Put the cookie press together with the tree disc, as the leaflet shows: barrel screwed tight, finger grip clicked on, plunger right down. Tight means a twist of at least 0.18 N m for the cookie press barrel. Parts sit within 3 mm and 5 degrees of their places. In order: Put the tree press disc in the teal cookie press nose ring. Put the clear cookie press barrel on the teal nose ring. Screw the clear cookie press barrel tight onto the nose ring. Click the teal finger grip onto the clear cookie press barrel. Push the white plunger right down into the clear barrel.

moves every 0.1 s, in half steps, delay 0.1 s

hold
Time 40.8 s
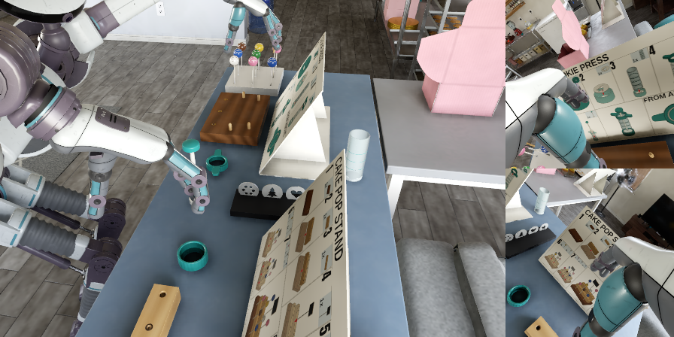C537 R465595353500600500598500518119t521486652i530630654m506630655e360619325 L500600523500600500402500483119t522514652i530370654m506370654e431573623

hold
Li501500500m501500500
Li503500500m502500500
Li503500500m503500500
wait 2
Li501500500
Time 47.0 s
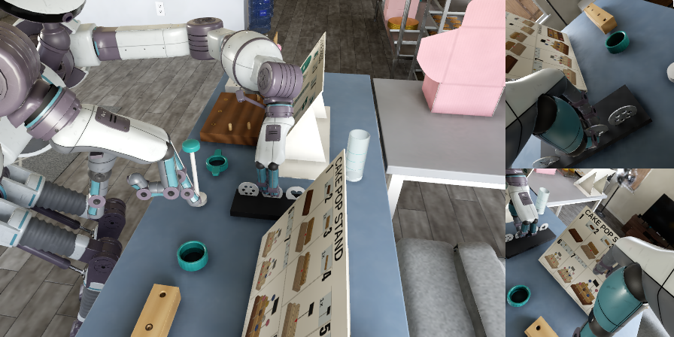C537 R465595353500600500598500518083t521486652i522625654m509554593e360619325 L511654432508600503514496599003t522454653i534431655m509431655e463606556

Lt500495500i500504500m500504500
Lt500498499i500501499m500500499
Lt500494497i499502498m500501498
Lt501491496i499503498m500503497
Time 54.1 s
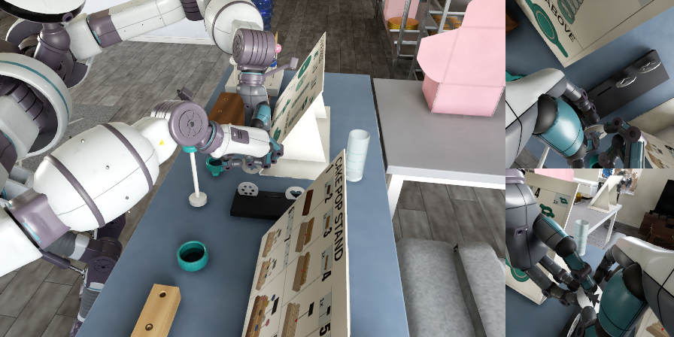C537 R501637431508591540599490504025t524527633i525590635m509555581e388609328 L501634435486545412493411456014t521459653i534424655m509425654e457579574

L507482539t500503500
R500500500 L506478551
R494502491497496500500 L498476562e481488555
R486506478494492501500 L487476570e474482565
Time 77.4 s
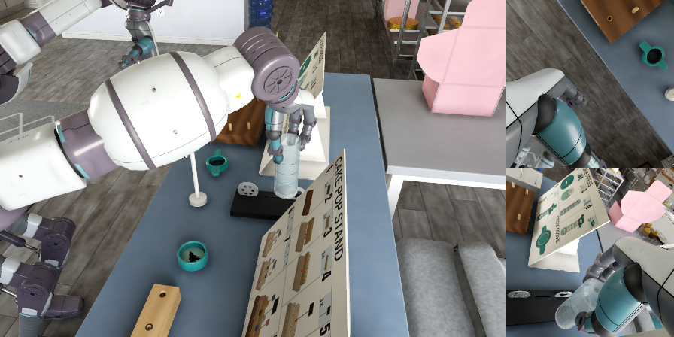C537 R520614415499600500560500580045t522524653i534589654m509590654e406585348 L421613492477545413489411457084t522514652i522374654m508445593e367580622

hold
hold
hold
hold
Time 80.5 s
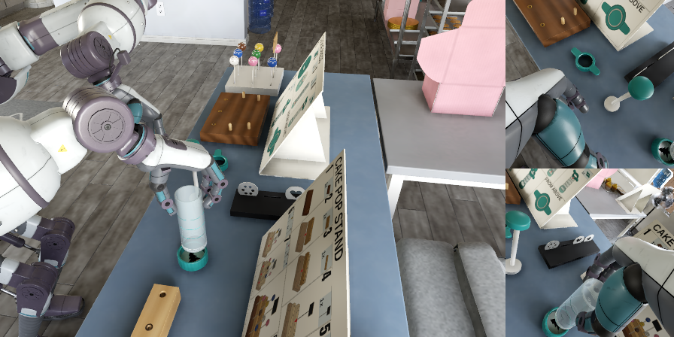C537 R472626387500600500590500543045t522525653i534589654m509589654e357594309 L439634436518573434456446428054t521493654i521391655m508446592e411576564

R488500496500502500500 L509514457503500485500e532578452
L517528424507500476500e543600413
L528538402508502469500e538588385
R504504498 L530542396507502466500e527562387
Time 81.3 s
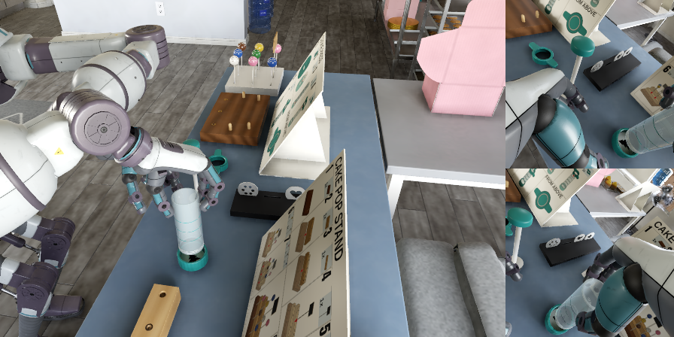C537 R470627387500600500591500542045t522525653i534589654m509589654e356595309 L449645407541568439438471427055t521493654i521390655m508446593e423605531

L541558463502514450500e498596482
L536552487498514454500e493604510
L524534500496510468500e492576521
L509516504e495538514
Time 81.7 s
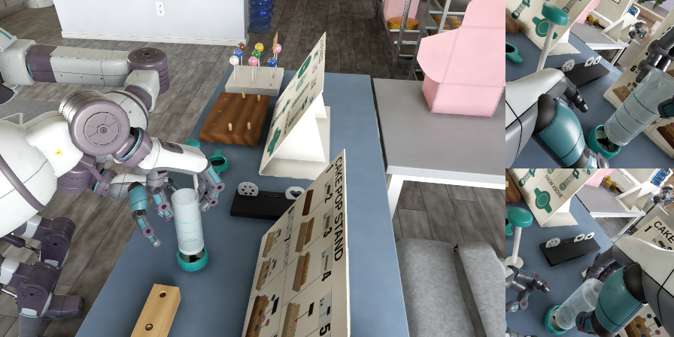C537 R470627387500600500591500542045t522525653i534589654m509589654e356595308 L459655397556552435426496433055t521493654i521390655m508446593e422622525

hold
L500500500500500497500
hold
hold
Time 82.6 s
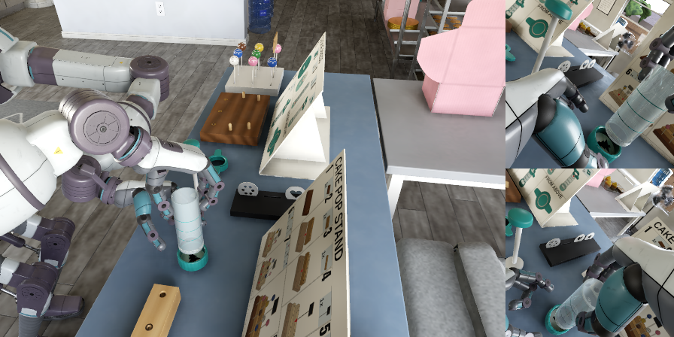C537 R470627387500600500591500542045t522525653i534589654m509589654e356595309 L460657397558547433424500435055t521493654i521390655m508446593e422626527

L501502498
R498506499 L503506492e497516493
R497516500503500500500 L506510485i500499500e495530489
R497524500504500498500 L509514477t500497500i500502500e492548484
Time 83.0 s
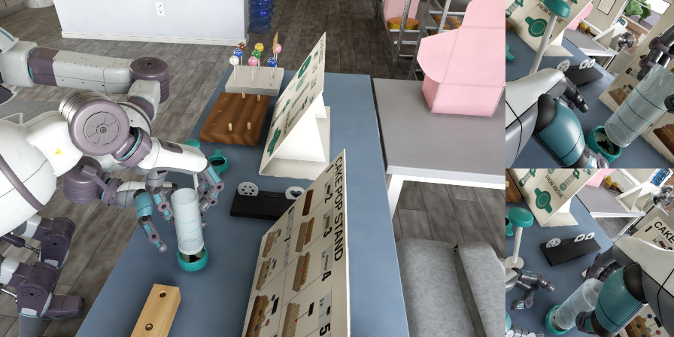C537 R470628387500600500591500542045t522525653i534589654m509589654e356595308 L461658397558547433424500435055t521493654i521390655m508446593e421627526

R498526499504500498500 L511516474e488558479
R498524499 L515518476e485562480
R500520500 L515514479t500497500i500502500e486558482
R500516500 L514514480i500502500e487548484
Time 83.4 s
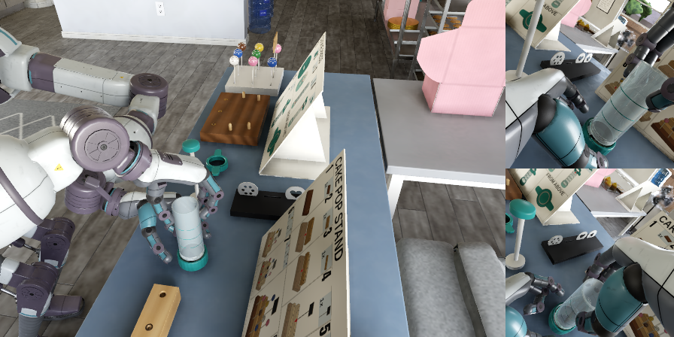C537 R469633387501600502591498542045t522525653i534589654m509589654e354597307 L464661391558547434424500434052t521491654i521392655m508446593e419639522

R500512500 L514512483i500502500e489538485
R500506500 L512510487i500503500e489530487
L510510490i500500499e490528490
L505506493t500495500i500504500m500500498e493516493
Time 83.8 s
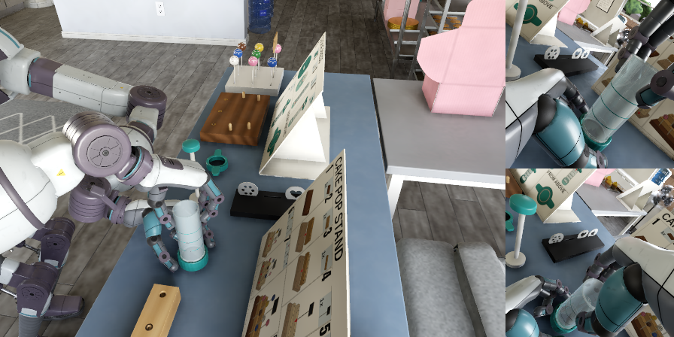C537 R469635387501600502591498542045t522524653i534589654m509589654e354598307 L466664388558547433424500434048t521489654i522395655m508446593e417647519

R500502500 Lt500499500i500501500m500500501e497506498
L501500498t499498500i500504500m501500500
Lt499500500i500501500m500500501
Lt499497500i500504500
Lt499496500i500505500
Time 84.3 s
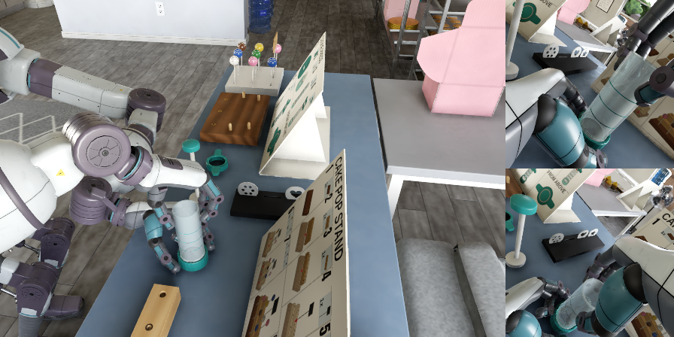C537 R469635387501600502591498542045t522524653i534589654m509589654e353598307 L467664387558547433424500435045t522487654i522398655m509446593e416649518

hold
Lt500497500i500505500
Lt499496500i500499500
Li500499500
Lt499497499i500505499
Lt500494499i501511499m500500497
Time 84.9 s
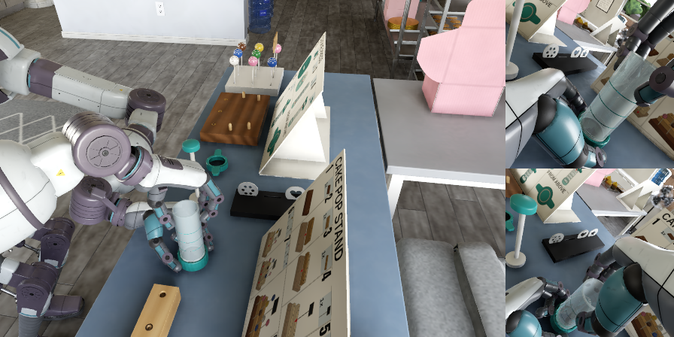C537 R469635387501600502591498542045t522524653i534589654m509589654e353598307 L467664387558547433424500434039t522483653i521402654m508446593e416649518

Lt500490499i501514499m500501496
Lm500500496
Lt500488499i501513499m500500496
Lm500500496
Lm500500496
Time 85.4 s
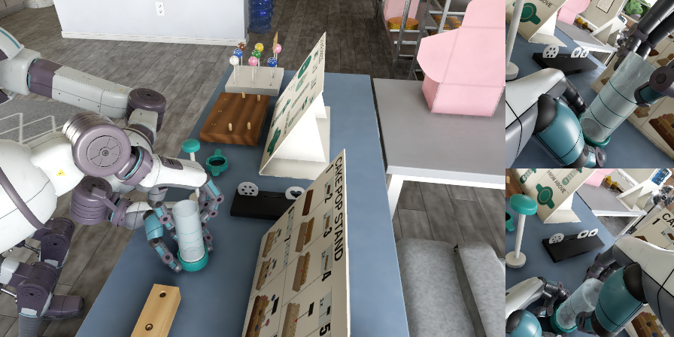C537 R469635387501600502591498542045t522524653i534589654m509589654e353598307 L467664387558547433424500434037t522482653i521404655m508446587e416649518

Lm501500496
R500502500500504500500
R500502500500520500500 Lm500500496
R500502500500540500500
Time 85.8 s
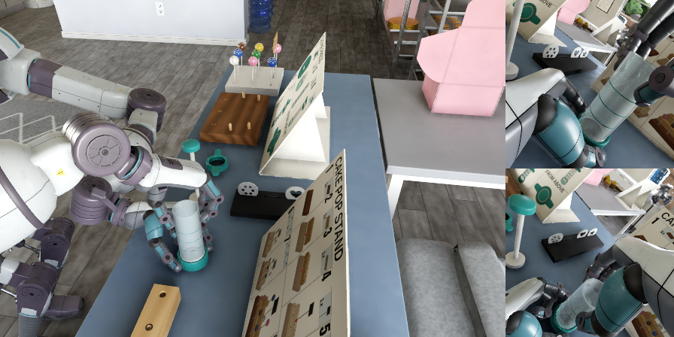C537 R469635387501600503592498539045t522524653i534589654m509589654e353598307 L467664387558547433424500434037t522482653i521403655m509446583e416649518

R500502500500562500500e512500504
R500502500500576500500 Lm500499498
R500502500498586499500
R500502500497592500500
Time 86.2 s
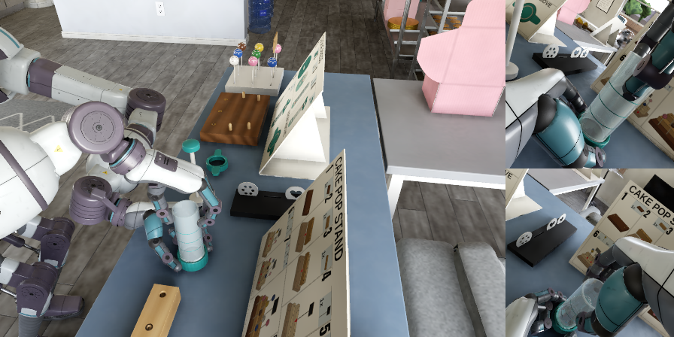C537 R469635387502600503600498493045t522524653i534589654m509589654e356597308 L467664387558547433424500435038t522482653i521403655m509445579e416649518

R500502503497596500500
R500502503497600500500e589462554
R502502501494594501500
R502502501496580502500
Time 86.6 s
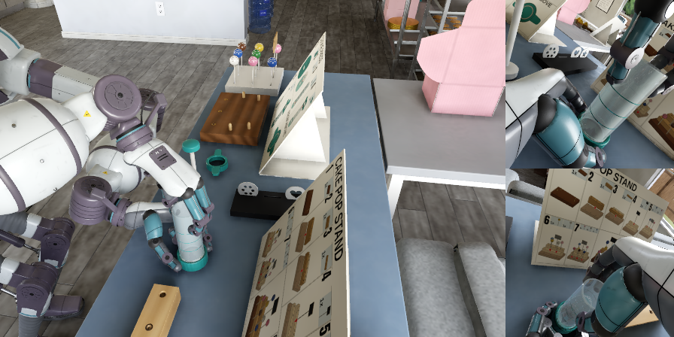C537 R469635387504600502572499430045t522524653i534589654m509589654e369590316 L467664387558547433424500435038t522482653i521404655m509445579e416649518

R502500501496556502500t500506500i500497500m500498500e551462542
R500500500496528502500t501500500i500500501m500499500
Rt500499500i500501500m500501500
hold
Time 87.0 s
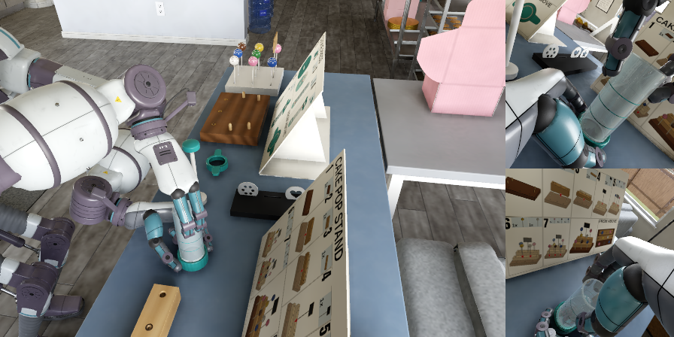C537 R469635387503600499545498411047t522523653i534590655m509590654e380584324 L467664387558547433424500435038t522482653i521404655m509445579e416649518

Rt500499500i500501500m500501500
Ri500502500m500501500
Rt500495500i500506500m500506500
Rt500494500i500507500m500507500
Rt500496500
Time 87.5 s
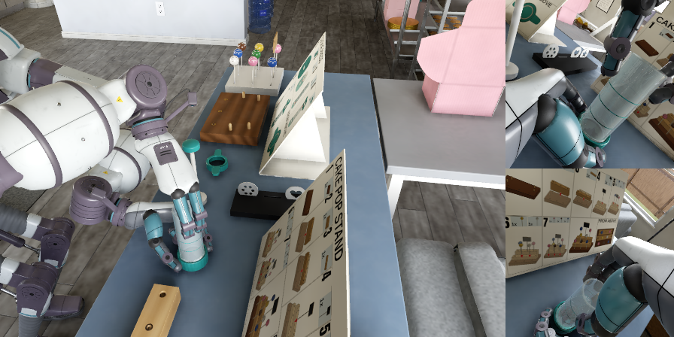C537 R469635387503600499545498411051t521521653i534593655m509593654e380584324 L467664387558547433424500435038t522482653i521404655m509445579e416649518

Rt500499500
hold
hold
R500502500502488501500t500498500i499503500m500503500e487492494
R500502500503468502500t500497500e467486481
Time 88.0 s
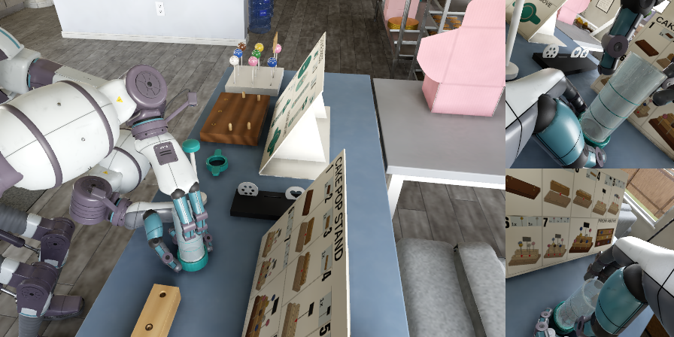C537 R469635387503600499545498411060t521517653i534598655m509598654e380584324 L467664387558547433424500435038t522482653i521404655m509445579e416649518

R501500498505444503500
R502500497507420505500t500499500i500501500
R502502497508408506500
R504500498507406507500
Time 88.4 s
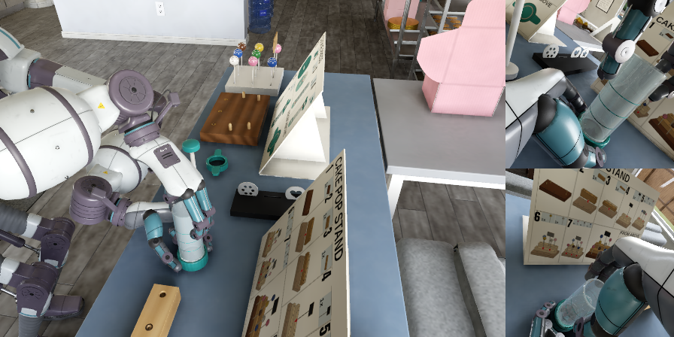C537 R469636388499600501575502434066t521515653i533601655m509601654e371584318 L467664387558547433424500435038t522482653i521404655m509445579e416649518

R504500501505406506500e447534467
R503500502505410506500
R502502501504412508500
R504498501503414507500e498518496
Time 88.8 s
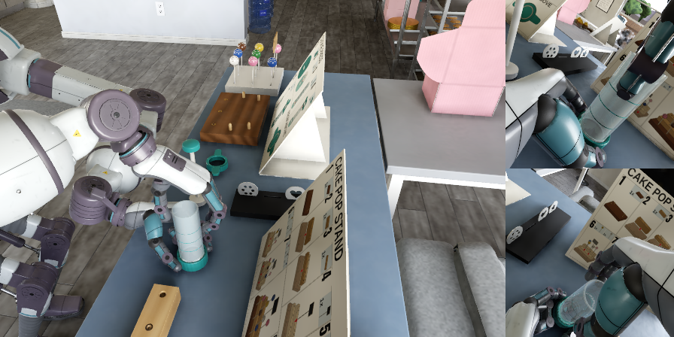C537 R469636388491600500600509496066t521515653i533601655m509601654e361590311 L467664387558547433424500435038t522482653i521404655m509445579e416649518

R503500502501414506500
R502502504500414507500
R501500506498414506500
R501500506495412507500
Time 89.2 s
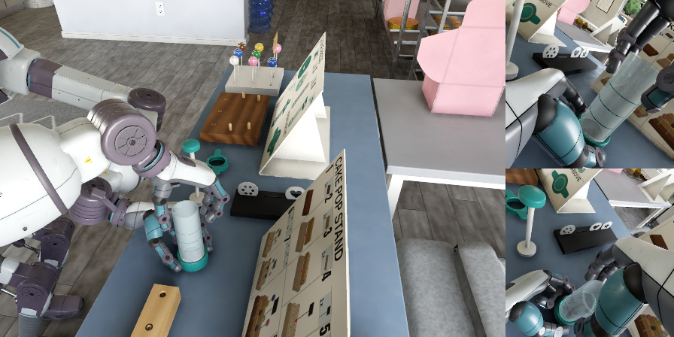C537 R470636388488599492582514556066t521515653i533601655m509601654e362591312 L467664387558547433424500434038t522482653i521404655m509445579e416649518

R499500504494406505500e555498529
R497500505494400505500
R495502504492398504500
R495502504489396502500
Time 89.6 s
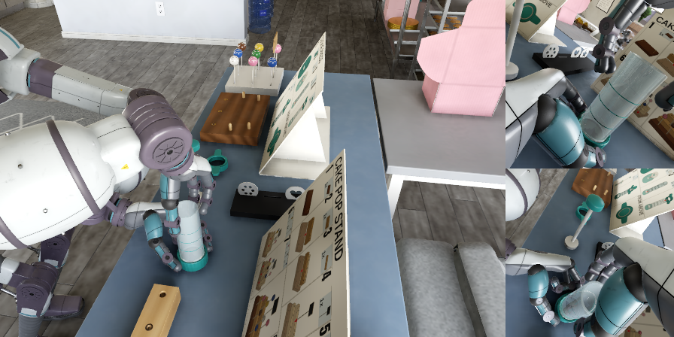C537 R469636388494598481528520594066t521515653i533601655m509601654e372590317 L467664387558547433424500434038t522482653i521404655m509445579e416649518

R493502503488394499500e554492538
R493500503490392497500
R494500498490392497500
R493500495491394496500e530496524
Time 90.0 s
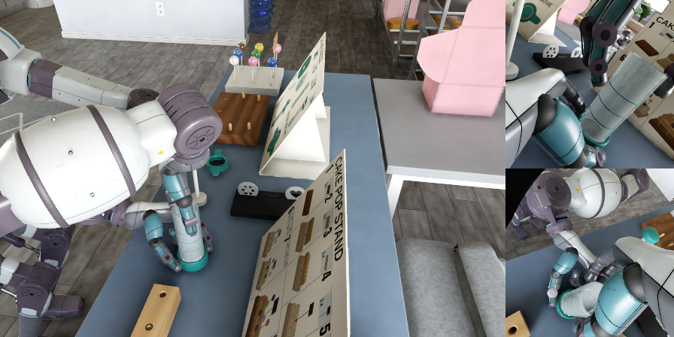C537 R469637388514596477455527585066t521515653i533601655m509601654e382588324 L467664387558547433424500434038t522482653i521404655m509445579e416649518

R492502494492394494500e518498516
R493504493493396493500e504482508
R495502494496406492500e494460505
R497498493497420493500e488466499 L500500500
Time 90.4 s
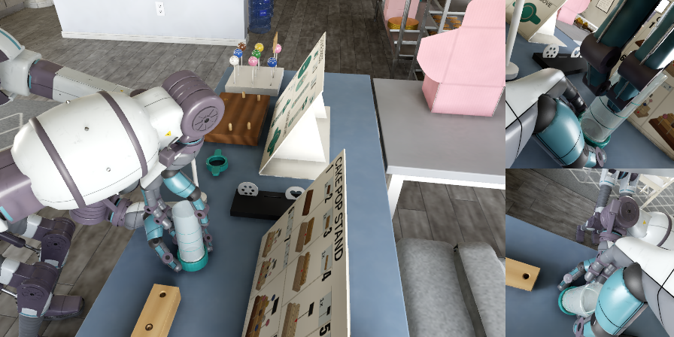C537 R468637388533594491410534528066t521515653i533601655m509601654e385587327 L467664387558547433424500435038t522482653i521404655m509445579e416650518

R498500496498450496500
R500500497498480499500
hold
hold
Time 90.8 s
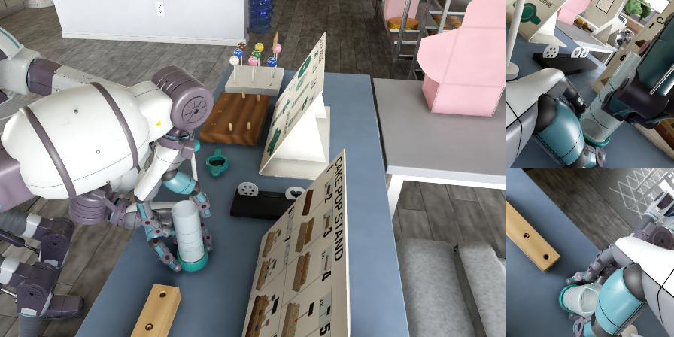C537 R468637387538593504408538491066t521515653i533601655m509601654e384582327 L467664387558547433424500435038t522482653i521404655m509445579e416649518

Rt500501500i500499500
Rt500505500i500496500m500496500
Ri500495500
Rt500505500i500495500m500495500
Rt500499500i500495500m500495500
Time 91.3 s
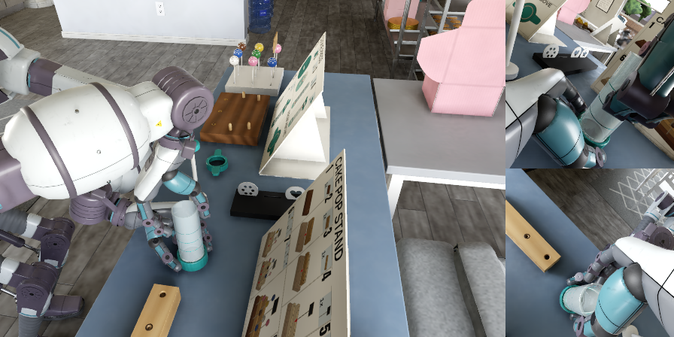C537 R468637387538593504408538491060t521518653i533598655m509598654e384582327 L467664387558547433424500435038t522482653i521404655m509445579e416649518

Ri500494500
Ri500494500m500496500
Ri500494500m500496501
Ri500499500m500496501
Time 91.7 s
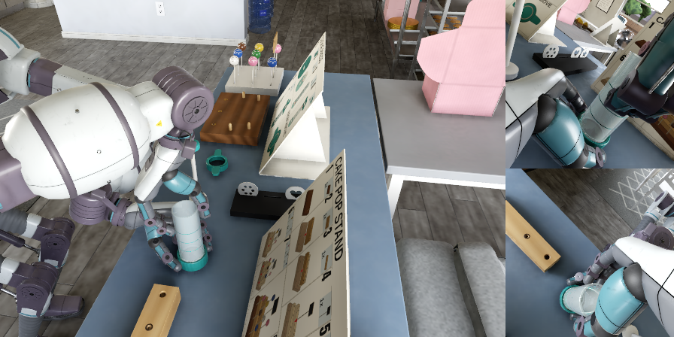C537 R468637387537593504408538491055t521516653i533592655m509593654e384582327 L467664387558547433424500435038t522482653i521404655m509445579e416649518

Rm500495500
R502500501t500504500i500497499m500499499
Rt501508500i500494499m500498499
Rt501513499i499493499m500496498
R500500500t501513499i499492499m500494499
Rt501513499i499491499m500493499
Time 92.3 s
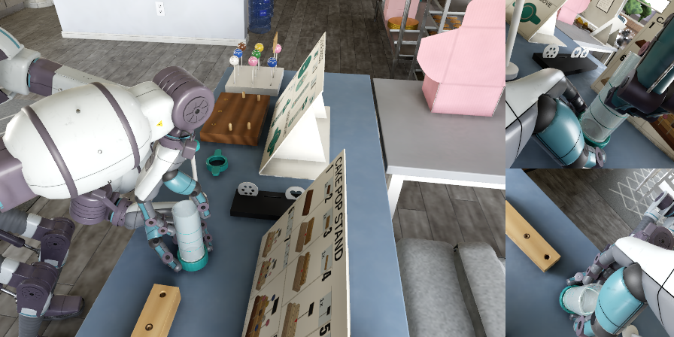C537 R468637387537593503408537491052t521518653i534590655m509590655e384582327 L467664387558547433424500435038t522482653i521404655m509445579e416649518

R500500503500516500500m500493498
R502500504500538500500
R503502507501564498500
R503502510500588497500
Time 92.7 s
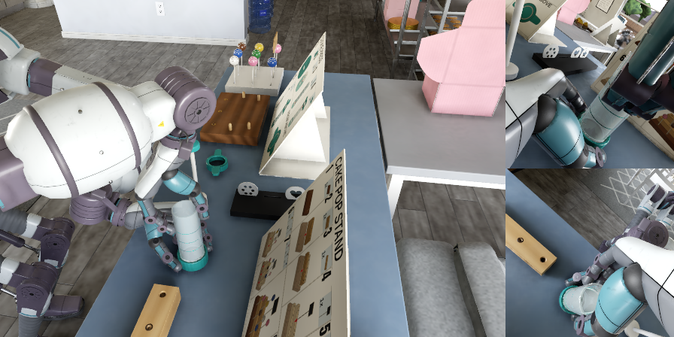C537 R468637387537593498407537503051t521519653i534589655m509590655e384582328 L467664387558547433424500435038t522482653i521404655m509445579e416649518

R503502510498604499500e495500497
R507502510501610498500e491506491
R510502507501610498500
R509502504501610498500
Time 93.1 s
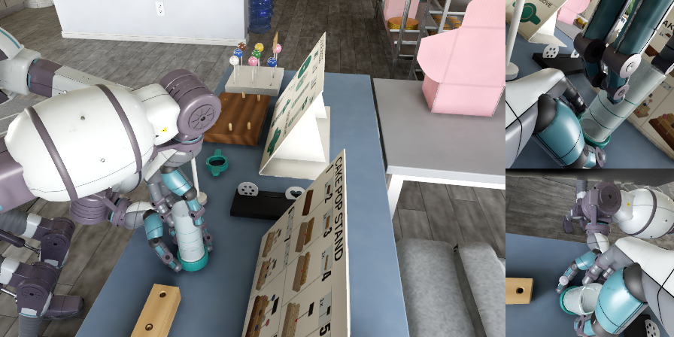C537 R468637389527593473432538563051t521519653i534589655m509590654e384581327 L467664387558547433424500435038t522482653i521404655m509445579e416649518

R510502503501612498500
R512502501500612497500e476500483
R512502496500610497500
R511502495500608497500
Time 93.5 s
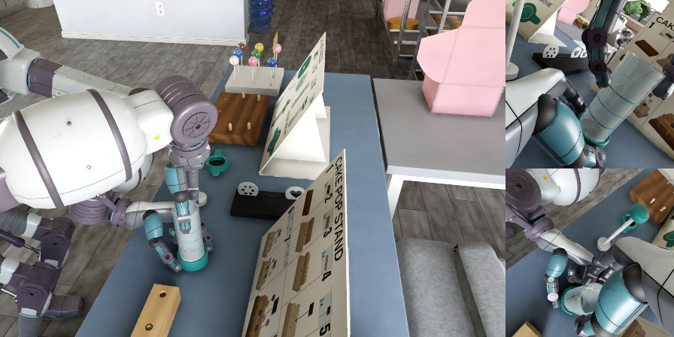C537 R469637389499592462501538592051t521519653i534589655m509590654e380580325 L467664387558547433424500435038t522482653i521404655m509445579e416649518

R509502494500604497500
R507504493500602497500e474496484
R506504492498602499500
R505504489498602499500
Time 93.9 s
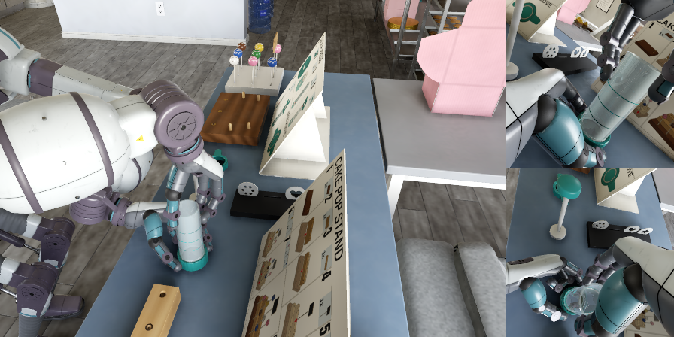C537 R470637389473593474566538565051t521519653i534589655m509590654e375578322 L467664387558547433424500435038t522482653i521404655m509445579e416649518

R503504490498600499500
R501504488497600500500e486490495 Lt498488498i502513498m500499500
R498504489499602502500
R496504488499604502500
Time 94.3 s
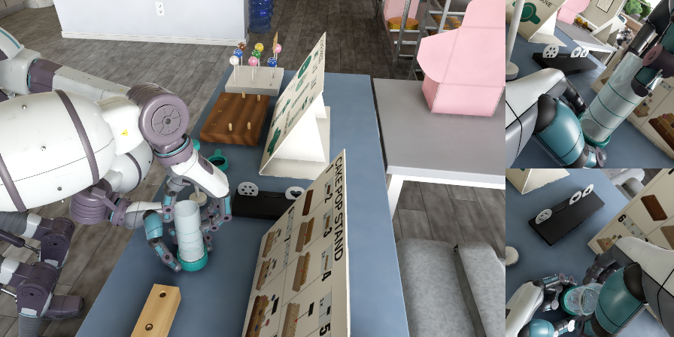C537 R471637388463593499593537503051t521519653i534589655m509590654e371576321 L467664387558547433424500435038t522482653i521404655m509445579e416649518

R494504491496604502500
R493504493498606503500e510478514
R492504494498606503500e514482515
R489504495498606503500e516478519
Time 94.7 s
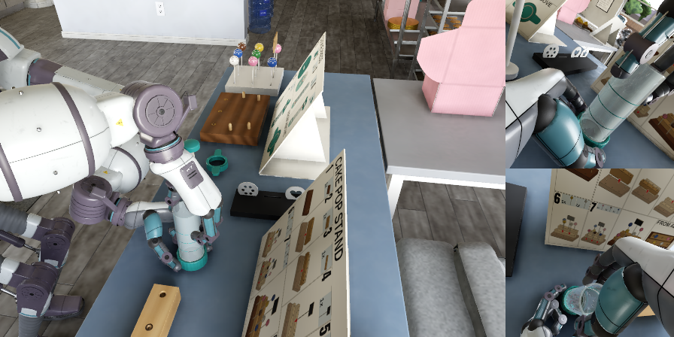C537 R470637386473593526569537437051t521519653i534589655m509590654e371572322 L467664387558547433424500435038t521482653i521404655m509444579e416649518

R488504496499608502500e519478521
R488504499500598503500e519482521 Lt501489499
R492504501499580504500t502510499i499493498m499494499e519482521
R496502502499548504500t501504500i500497500m500497500
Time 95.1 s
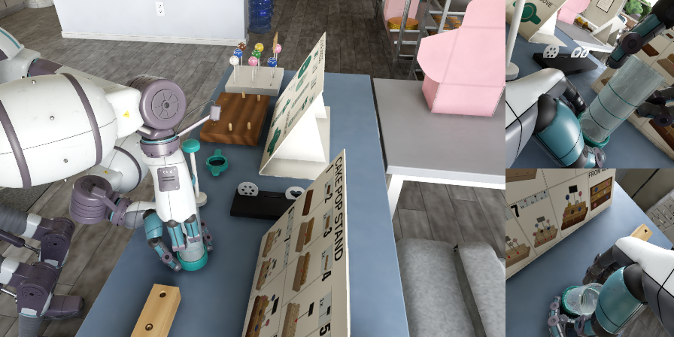C537 R469637386500593537506537407051t521519653i534589655m509590654e373568325 L467664387558547433424500435038t521482653i521404655m509444579e416649518

R499502502500518503500t500499500i500501500m500501500
hold
R498504499502500501500t500499500
Ri500501500m500501500
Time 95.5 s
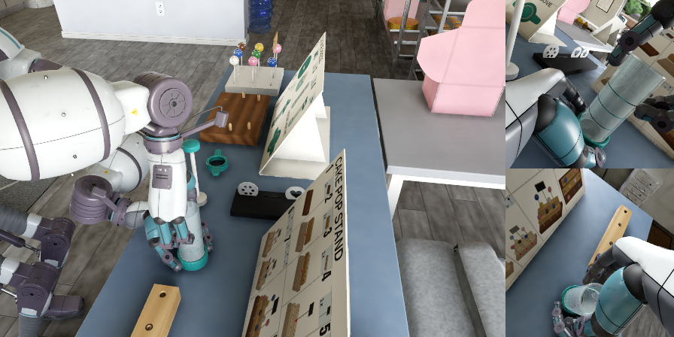C537 R469637386507593536485537408054t521517653i534591655m509592654e375566327 L467664387558547433424500435038t521482653i521404655m509444579e416649518

Rt500498500i500502500m500503500
Rt500496500i500505500m500506500
R500500500t500495500i500505500m500504500
Rt500498500m500503500
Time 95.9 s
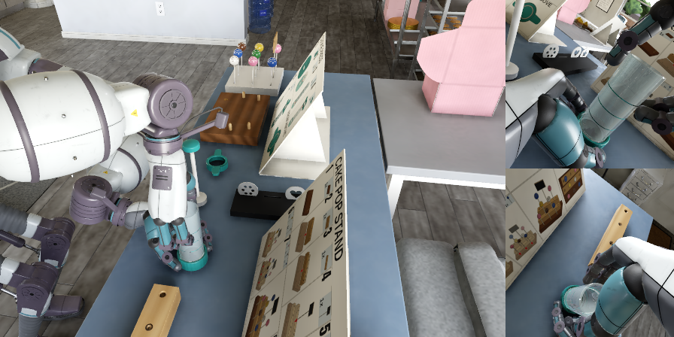C537 R469638386506593537485537408059t521515653i534593655m509595654e375566327 L467664387558547433424500435038t522482653i521404654m509444579e416649518

Rt501501500i499504500m500502500
R502500501500482500500t501500500i499506499m500504500
R504500501500460500500t501500500m500504500
R507500500502432501500t500501500i500502500
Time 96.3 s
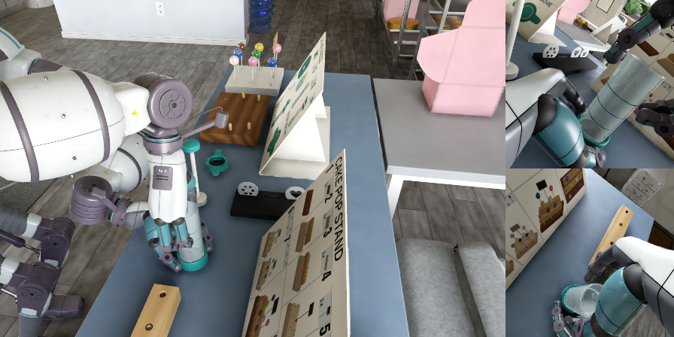C537 R469637386504593537490537408065t521513653i534599655m509599654e375566327 L467664387558547433424500435038t522482653i521404654m509444579e416649518

R509500501503410500500t500502500e485524480
R510500503501398498500e485530477
R509500504501394498500
R507502507501394498500
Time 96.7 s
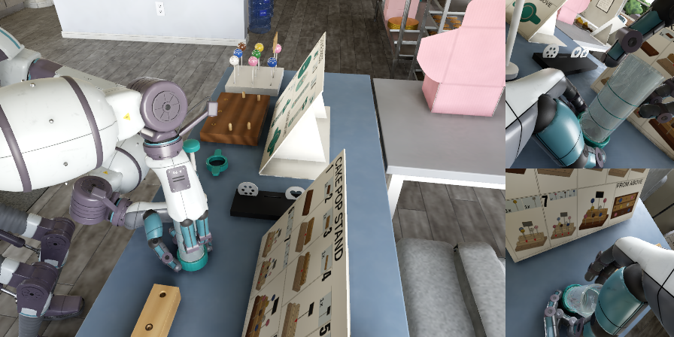C537 R470637386482593533544538419067t521514653i534601655m509601654e373570324 L467664387558547433424500435038t522482653i522404654m509444579e416649518

R506500509501394498500
R505500511501396498500
R503500510503398500500e497522490
R500500510503400500500e501528491
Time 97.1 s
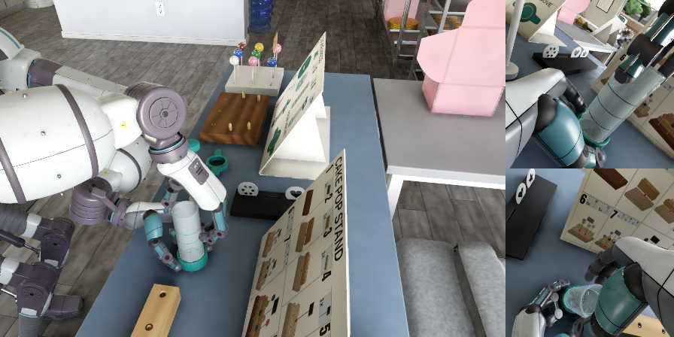C537 R470637387464593509589538473066t521514653i534601655m509601654e371573322 L467664387558547433424500434038t522482653i522404654m509444579e416649518

R499500509503400500500
R497500510503400500500
R496500509503400500500
R494500508502398501500e520518507
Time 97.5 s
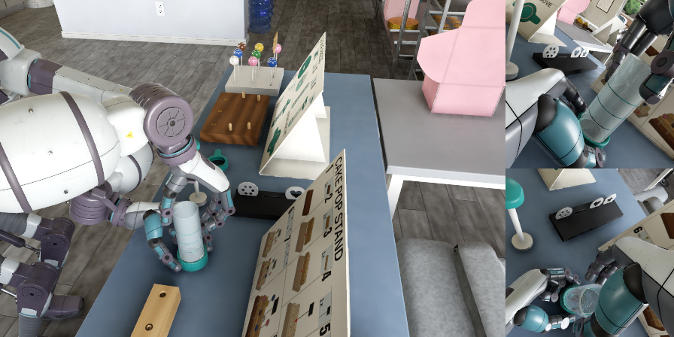C537 R470637388467593482583538541066t521515653i534601655m509601654e373577321 L467664387558547433424500434038t522483653i522404654m509444579e416649518

R493498507502396501500
R491500506502396501500
R489500505502394501500
R489500502500390503500e524508515
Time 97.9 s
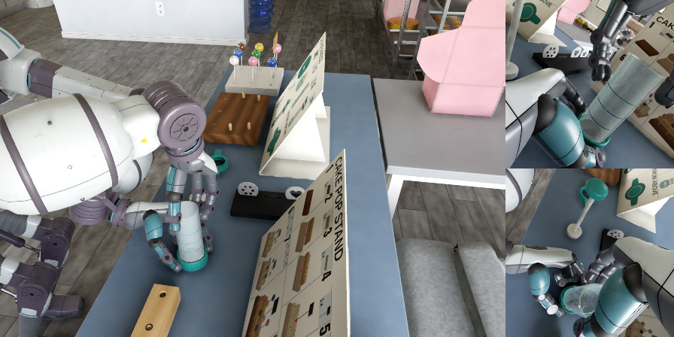C537 R470637389489593464531537587066t521515653i534601655m509601654e377579323 L467664387558547433424500434038t522482653i522404654m509444579e416649518

R488500499500390503500e526508516
R490502497499390502500e526508516
R489500495499390502500e521502515
R490500493499390502500e518502513
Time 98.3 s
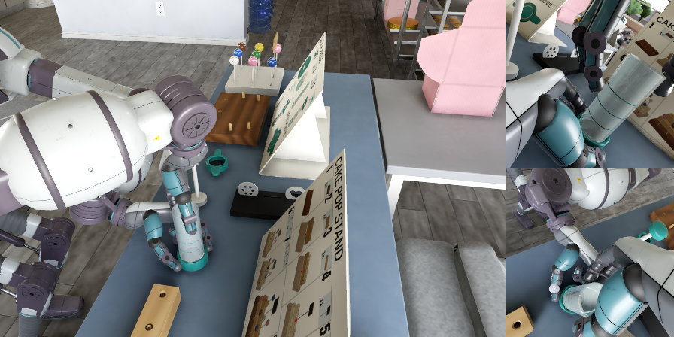C537 R469637389518593467458538583066t521515653i534601655m509601654e381581325 L467664387558547433424500434038t522482653i522404654m509444579e416649518

R494500491498390503500e515504510
R495500489496392502500
R497500490497404500500
R497500493499422502500
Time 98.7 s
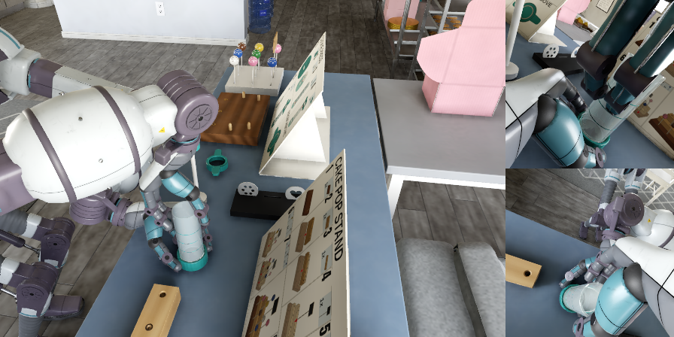C537 R468638388537593490411538526066t521515653i534601655m509601654e384582327 L467664387558547433424500435038t522482653i522404654m509444579e416649518

R498500496499454502500
R498500499497484500500
R500500500
hold
